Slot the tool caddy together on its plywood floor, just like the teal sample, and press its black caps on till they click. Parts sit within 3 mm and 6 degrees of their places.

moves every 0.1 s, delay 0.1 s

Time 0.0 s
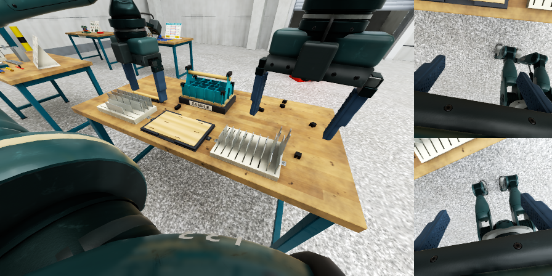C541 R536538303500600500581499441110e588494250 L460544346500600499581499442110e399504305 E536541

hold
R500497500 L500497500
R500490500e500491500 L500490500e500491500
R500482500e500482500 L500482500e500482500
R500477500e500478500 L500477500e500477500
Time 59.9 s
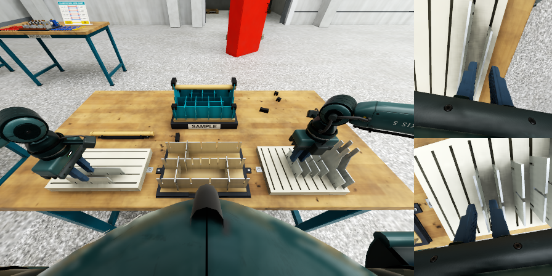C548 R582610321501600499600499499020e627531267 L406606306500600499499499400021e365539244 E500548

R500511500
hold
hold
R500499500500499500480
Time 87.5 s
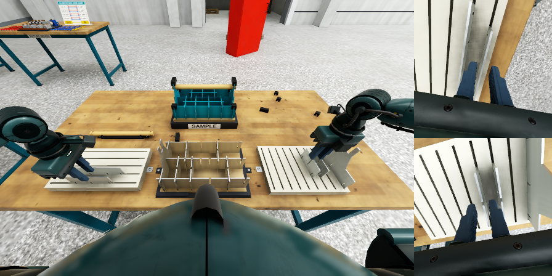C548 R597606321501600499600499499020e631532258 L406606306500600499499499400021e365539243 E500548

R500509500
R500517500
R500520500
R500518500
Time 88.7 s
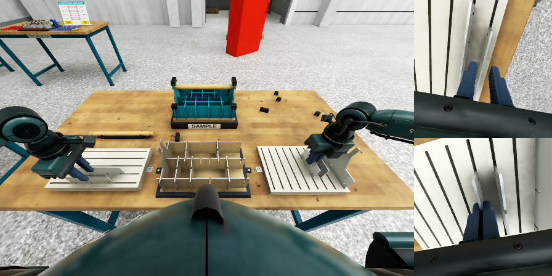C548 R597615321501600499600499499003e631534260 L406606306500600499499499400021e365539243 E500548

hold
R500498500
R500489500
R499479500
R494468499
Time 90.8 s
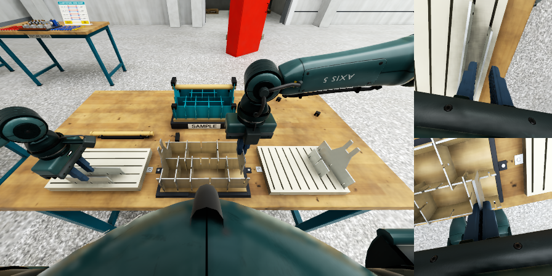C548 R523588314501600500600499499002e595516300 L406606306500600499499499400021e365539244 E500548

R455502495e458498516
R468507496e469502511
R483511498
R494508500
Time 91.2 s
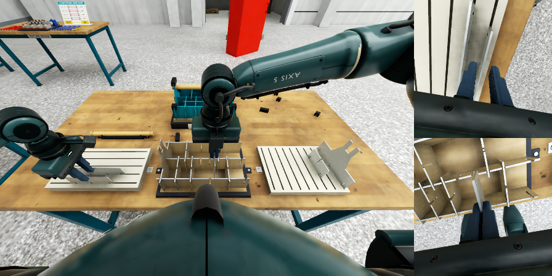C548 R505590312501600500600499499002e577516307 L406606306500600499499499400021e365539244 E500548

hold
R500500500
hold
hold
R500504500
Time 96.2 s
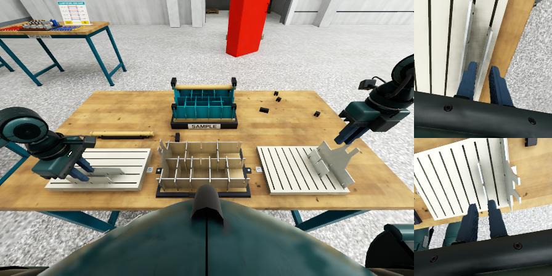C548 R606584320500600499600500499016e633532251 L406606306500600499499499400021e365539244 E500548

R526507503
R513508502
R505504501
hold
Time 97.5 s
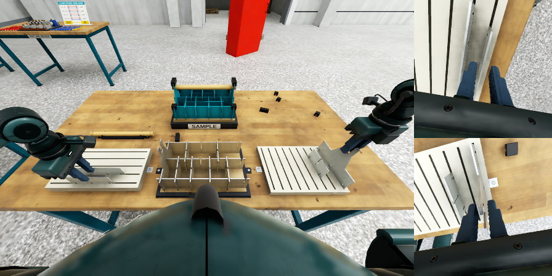C548 R619599321501600499600499499016e633535249 L406606306500600499499499400021e365539244 E500548

hold
hold
R500499500501499499484
hold
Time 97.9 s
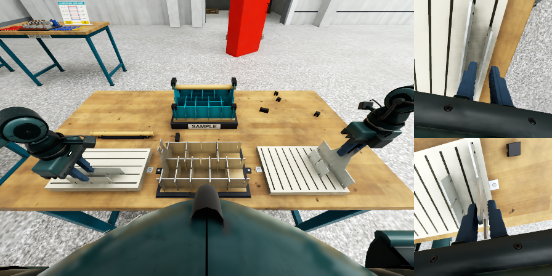C548 R619602321501600499600499499016e633536249 L406606306500600499499499400021e365539244 E500548

R500500500500500500500
hold
R500499500
R500491500
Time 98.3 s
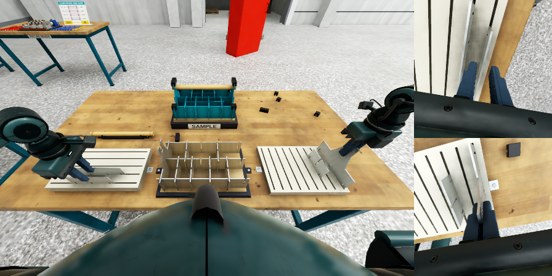C548 R619602321501600499600499500003e633536249 L406606306500600499499499400021e365539244 E500548

R499480500
R497467499
R492458499
R479460500e498490505
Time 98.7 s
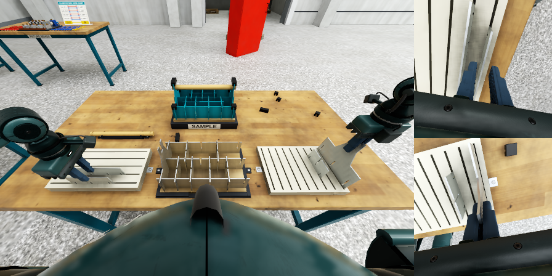C548 R618594321501600499600499500003e633535248 L405606306500600499499499400021e365539244 E500548

R466467500e497488511
R458477500e496487514
R453486499e495487516
R451492499
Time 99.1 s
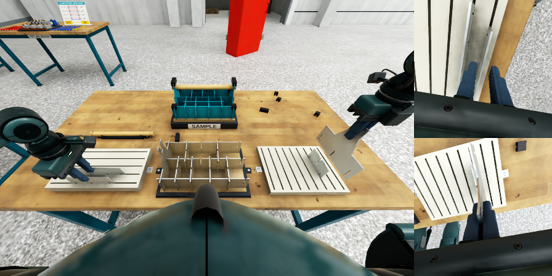C548 R605580321502600499600498500003e632530252 L406606306500600499499499400021e365539244 E500548

R450496499
R450497499
R450498499500500501500
R450498499e484484528
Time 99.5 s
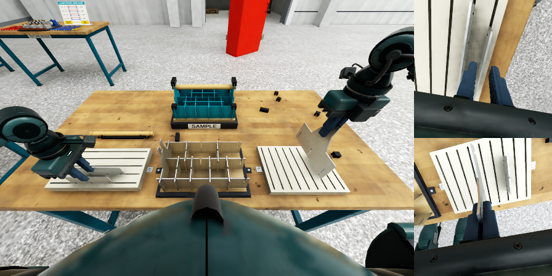C548 R584577321502600499600498500003e629525262 L406606306500600499499499400021e365539243 E500548

R450498499e481483530
R450497499e478484531
R450497499e474485532
R450497499e471485531
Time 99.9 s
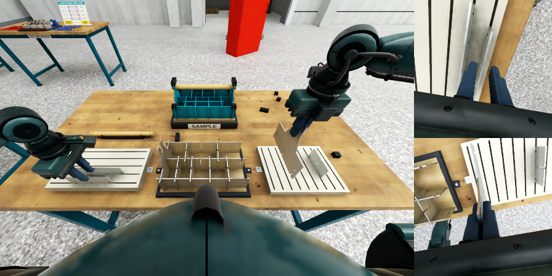C548 R562576321501600500600499500003e621518275 L406606306500600499499499400021e365539244 E500548

R451498499e469486530
R452499500
R457500500
R470506499
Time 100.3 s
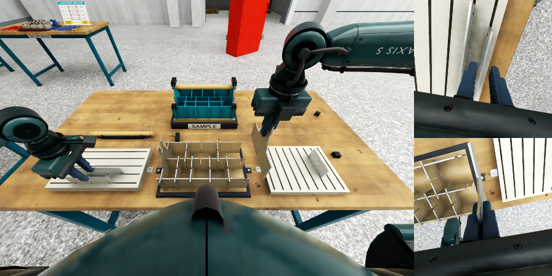C548 R540576321501600500600499500003e607512289 L406606306500600499499499400021e365539244 E500548

R485511499
R495508500
R499503500
hold
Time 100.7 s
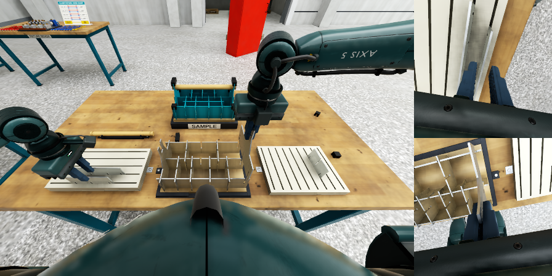C548 R531579321501600500600499500003e600512295 L406606306500600499499499400021e365539244 E500548

hold
R501504501
R501508502
R500511501
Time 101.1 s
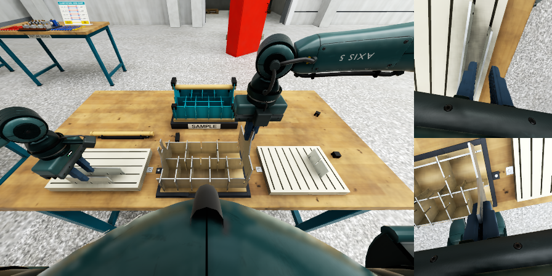C548 R532580321501600500600499500003e601512295 L406606306500600499499499400021e365539244 E500548

R500511500
R500512500
R500512500e498502502
R500512500
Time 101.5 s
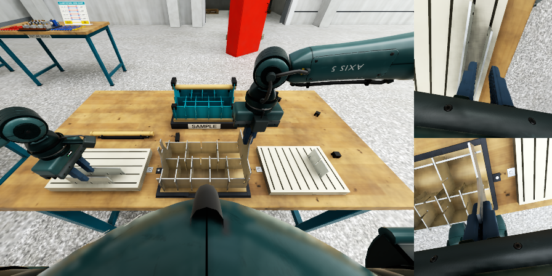C548 R531585321501600500600499500003e600515296 L406606306500600499499499400021e365539244 E500548

R500511500
R500511499
R500512500
R500514500
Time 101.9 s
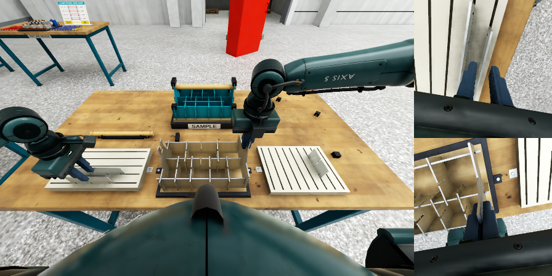C548 R531590321501600500600499500003e600516297 L406606306500600499499499400021e365539243 E500548

R500517500
R500518500
R500515500
R500509500
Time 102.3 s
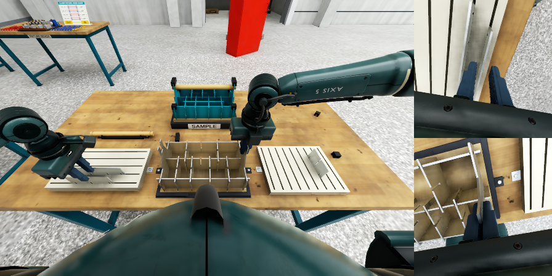C548 R532598321501600500600499500003e599520298 L406606306500600499499499400021e365539243 E500548

hold
hold
hold
R500503500500500500514
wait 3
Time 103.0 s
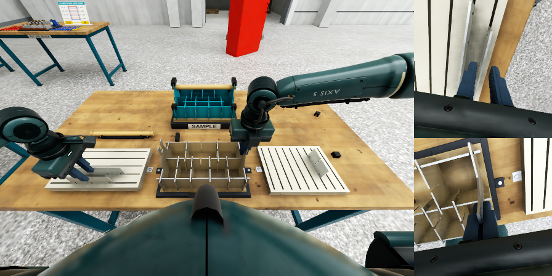C548 R531599321501600500600499500003e599521299 L406606306500600499499499400021e365539244 E500548

hold
hold
R500494499
R501484500
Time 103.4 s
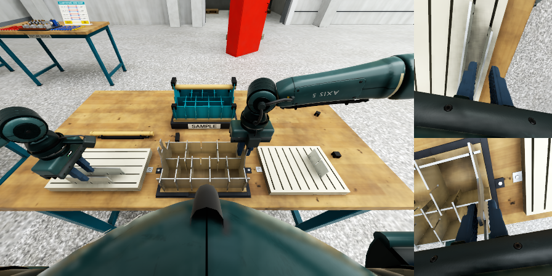C548 R531600321501600500600499500017e599521299 L406606306500600499499499400021e365539243 E500548

R500472500e503486494
R500460500e503479491
R507460500500500500503e509481487
R520470501
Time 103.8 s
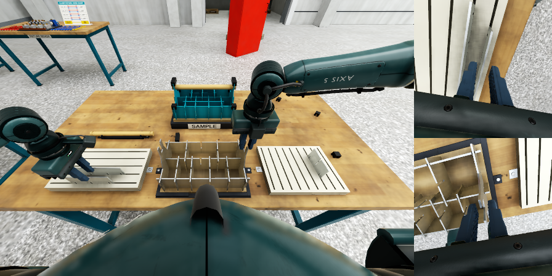C548 R532588321501600500600499500017e600515296 L406606306500600499499499400021e365539243 E500548

R534488501
R543506501
R547516500
R548519500e530515471
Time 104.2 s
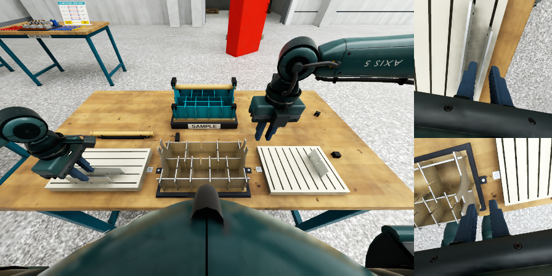C548 R545582322501600500600499500020e611516287 L406606306500600499499499400021e365539244 E500548

R548518501
R548518501
R549518501
R549518501
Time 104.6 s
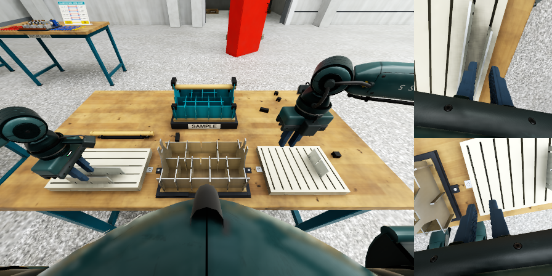C548 R566590321500600500600500500020e623523274 L406606306500600499499499400021e365539243 E500548

R548518501
R548518501
R547517501e509509477
R546517501
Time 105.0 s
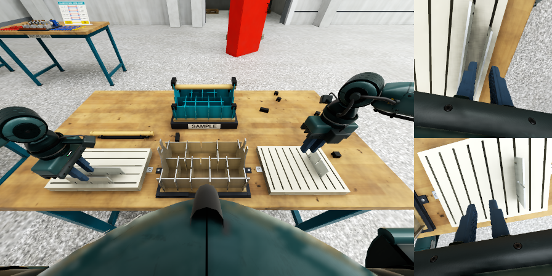C548 R587598321500600500600500500020e630530261 L406606306500600499499499400021e365539243 E500548

R537516501
R524516500
R512511500
R504505500
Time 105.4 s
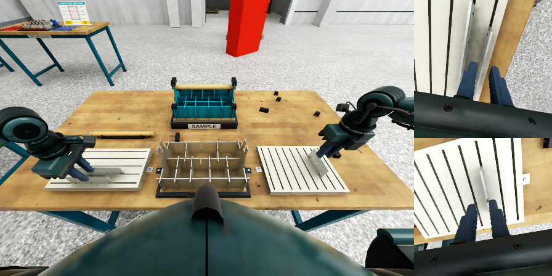C548 R603605321501600499600499500020e632534254 L405606306500600499499499400021e365539244 E500548

hold
hold
R500509500
R500517500
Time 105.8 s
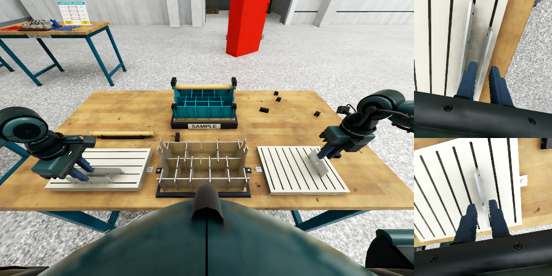C548 R604606321501600500600499500020e632534254 L406606306500600499499499400021e365539244 E500548

R500520500
R500518500
R499511500
hold
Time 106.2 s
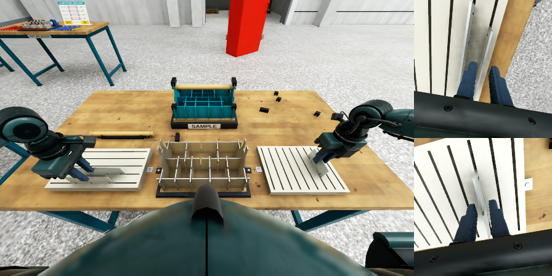C548 R604614321501600499600499500020e632535256 L406606306500600499499499400021e365539244 E500548

R500500500
R500500500500500500480
hold
hold
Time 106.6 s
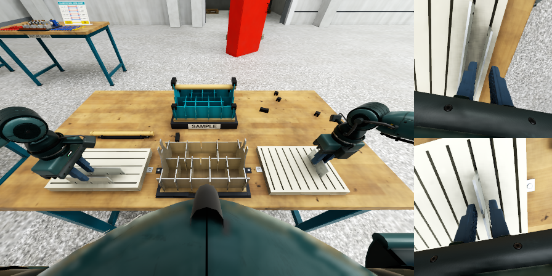C548 R604615321501600500600499500020e632535256 L406606306500600499499499400021e365539244 E500548

hold
hold
hold
R500498500
R500489500
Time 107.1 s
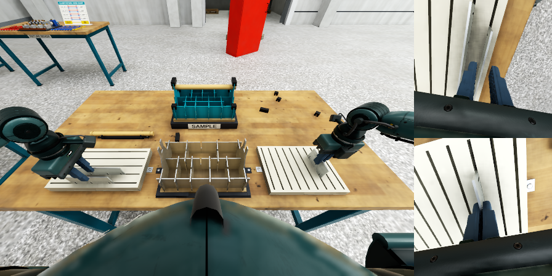C548 R604615321501600500600499500002e632535256 L406606306500600499499499400021e365539244 E500548

R499478500
R494465500
R486458501
R472462502e496486510
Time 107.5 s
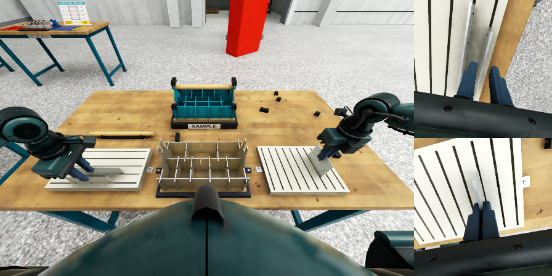C548 R603606321501600500600499500002e632534254 L405606306500600499499499400021e365539244 E500548

R459471503
R453476504
R452477503
R452477503
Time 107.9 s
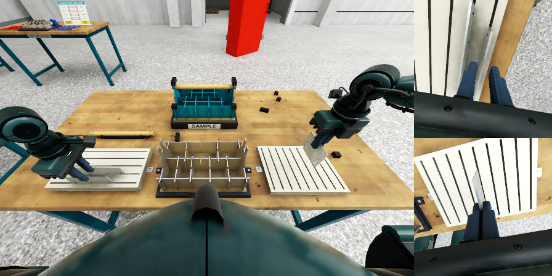C548 R587592323501600500600499500002e629528262 L406606306500600499499499400021e365539243 E500548

R452477504
R452478504e477478531
R452478503
R452477503
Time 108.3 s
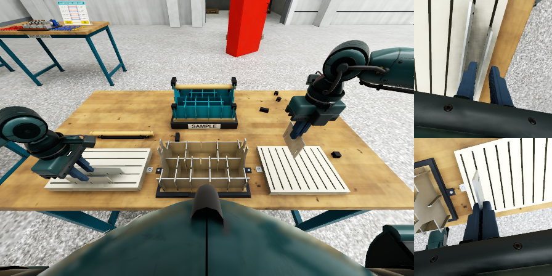C548 R566582325501600500600499500002e621520275 L406606306500600499499499400021e365539243 E500548

R452477504
R452478504
R451481503e464481525
R450489503e461484524
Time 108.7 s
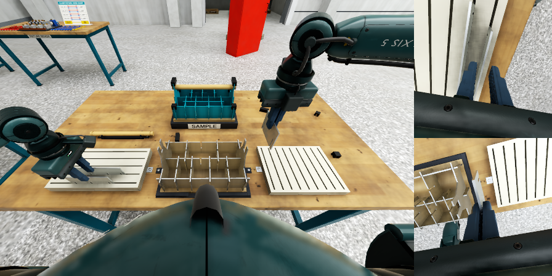C548 R545572327501600500600499500002e608512288 L406606306500600499499499400021e365539244 E500548

R449499504e459490524
R451512504
R453521504
R455527503
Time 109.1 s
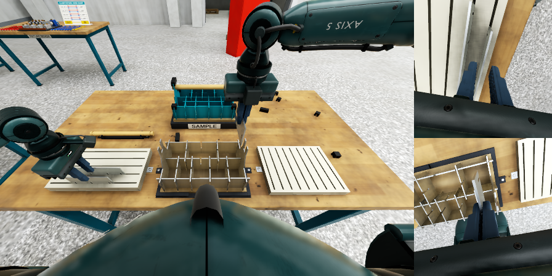C548 R523571329502600500600498500002e591507299 L406606306500600499499499400021e365539244 E500548

R455529503
R457528504
R460527503e461513513
R473525502e472511508
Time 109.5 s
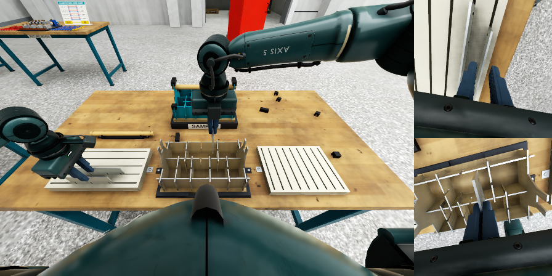C548 R503583330501600500600499500002e573513307 L406606306500600499499499400021e365539243 E500548

R487520501e486511505
R496511501e496506502
Re500500500
hold
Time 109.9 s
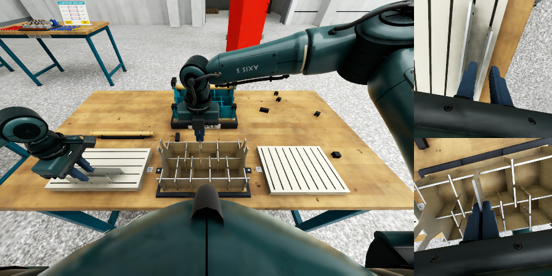C548 R495591330501600500600499500002e564517310 L406606306500600499499499400021e365539243 E500548

hold
R501505501
R501509501
R500512501
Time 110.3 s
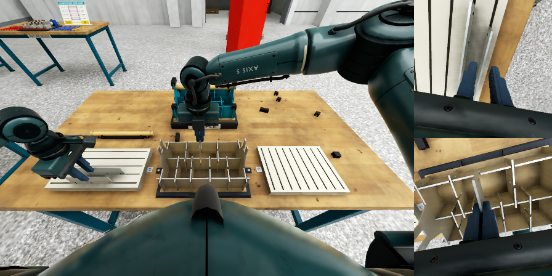C548 R495592331501600501600499500002e565517310 L406606306500600499499499400021e365539244 E500548

R500512500
R500515500
R500517500
R500518500
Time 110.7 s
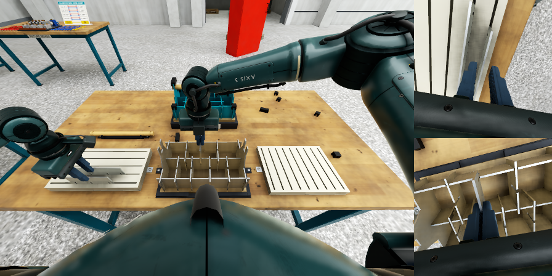C548 R495598331501600500600499500002e564520311 L406606306500600499499499400021e365539244 E500548

R500518500
R500518500
R500518500
R500517500
